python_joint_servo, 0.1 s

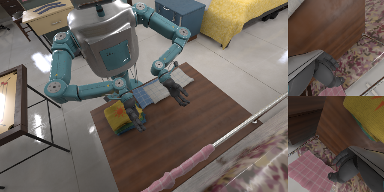R joints 93 29 -94 102 5 -73 -88, 708 -122 899, 96 0 30, 30 0 -96, 33, tips 15 23 124, 21 71 126, 4 71 126. L joints 84 31 -84 102 0 -71 -95, 708 133 889, 95 0 30, -30 0 95, 34, tips 15 -22 124, 21 -71 125, 4 -71 126. Torso joints 155. Base. Camera 946 -167 1430, -55 21 -81, 51 85 -12
right.servo_j([1.628, 0.509, -1.649, 1.780, 0.087, -1.267, -1.528])
right.gripper.move(0.033)
right.move_thumb(0.015, 0.023, 0.124)
right.move_index(0.021, 0.071, 0.126)
right.move_middle(0.004, 0.071, 0.126)
left.servo_j([1.458, 0.537, -1.464, 1.781, 0.004, -1.246, -1.664])
left.gripper.move(0.034)
left.move_thumb(0.015, -0.022, 0.124)
left.move_index(0.021, -0.071, 0.125)
left.move_middle(0.004, -0.071, 0.126)
torso.move(0.155)
base.move(0.000, 0.000, 0.000)

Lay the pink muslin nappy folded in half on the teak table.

right.servo_j([1.628, 0.509, -1.648, 1.782, 0.086, -1.270, -1.528])
right.move_thumb(0.015, 0.022, 0.124)
left.servo_j([1.458, 0.539, -1.464, 1.785, 0.004, -1.247, -1.664])
left.move_index(0.021, -0.070, 0.125)
left.move_middle(0.004, -0.070, 0.125)
base.move(0.036, -0.044, 0.000)
